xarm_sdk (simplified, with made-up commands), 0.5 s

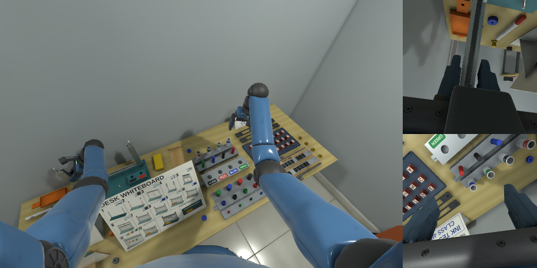R 658 -195 311, 4 12 -99, -1 99 12, 94. L 470 639 158, -34 67 -66, -89 -46 0, 28. Base. Head 0 52. Camera 106 0 957, 62 0 -78, 0 -100 0
right.set_servo_cartesian([658.1, -195.1, 311.5, 173.1, 2.3, -179.8])
right.set_gripper_position(850)
left.set_servo_cartesian([469.8, 638.7, 158.0, -179.8, 48.9, -62.6])
left.set_gripper_position(251)
base.move(0.0, 0.0, 0.0)
head.move(-0.1, 51.6)

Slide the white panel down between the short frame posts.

right.set_servo_cartesian([629.1, -141.3, 302.7, 175.6, 4.9, -190.2])
left.set_servo_cartesian([499.3, 573.7, 214.0, -175.9, 49.5, -61.1])
base.move(0.1, 0.0, 0.0)
head.move(0.0, 51.7)
